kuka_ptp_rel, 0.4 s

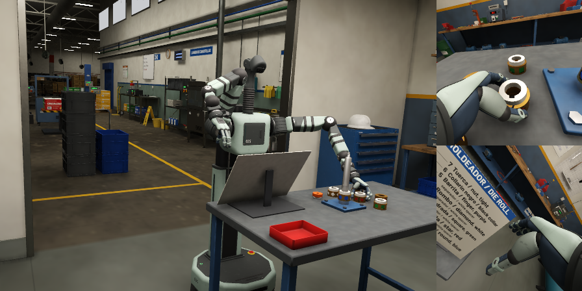R joints 161 -16 -66 129 -59 -17 -21, 385 -350 295, 0 0 -100, 100 0 0, 81, tips 13 -10 103, 18 89 104, 3 90 105, -11 90 102. L joints 111 59 18 91 -13 8 -16, 572 374 18, 32 -56 -76, -87 -50 0, 56, tips 14 -4 105, 20 -73 105, 5 -73 105, -9 -36 47. Torso joints 678. Base. Camera 1774 -1181 546, -85 50 -16, 49 87 5

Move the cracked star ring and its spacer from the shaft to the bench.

R: PTP_REL {A1 0.07, A2 0.02, A3 -0.09, A4 0.09, A5 -0.02, A6 -0.04, A7 -0.13}
L: PTP_REL {A1 3.50, A2 1.33, A3 -1.24, A4 1.77, A5 1.69, A6 -0.42, A7 -0.64}
L: GRIP(65.9)
L: SET_thumb({thumb_x 0.0, thumb_y 7.2, thumb_z -0.1})
L: SET_index({index_x 0.0, index_y -8.0, index_z 0.0})
L: SET_middle({middle_x 0.0, middle_y -8.1, middle_z 0.1})
L: SET_ring({ring_x 0.0, ring_y 1.1, ring_z 2.0})
